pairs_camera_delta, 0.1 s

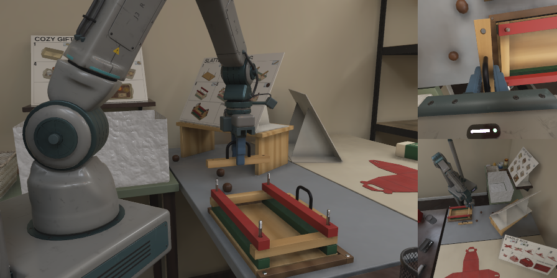R 77 52 851, 2 98 21, 26 19 -95, 21. Base. Camera 350, -2 -98 -20

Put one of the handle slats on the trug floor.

position x=+5 y=+0 z=-12 rotation rx=-0.5 ry=-2.1 rz=-0.5 grip=-21 | base forward=+0 left=+0 turn_left=+0.0
